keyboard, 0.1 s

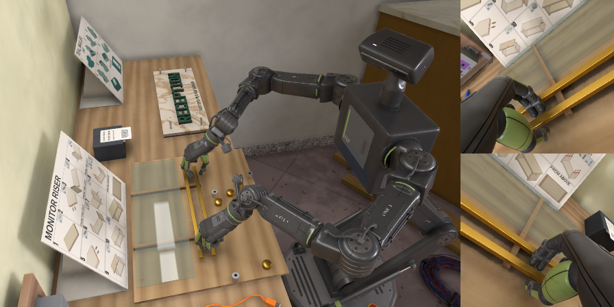R -110 948 1005, -4 100 -1, -97 -4 -22, 20, tips 15 29 124, 23 64 125, 6 65 125, -10 40 66, -21 39 60. L -43 948 702, -5 100 0, 97 5 22, 20, tips 15 -29 124, 24 -64 125, 6 -65 125, -10 -40 66, -21 -39 60. Base. Camera 984, 1 65 76, 100 -1 0

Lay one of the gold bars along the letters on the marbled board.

R> a1 f1 x2 thumb 0 2 0 index 0 -3 0 middle 0 -2 0 L> f1 x2 thumb 0 -2 0 index 0 2 0 middle 0 2 1
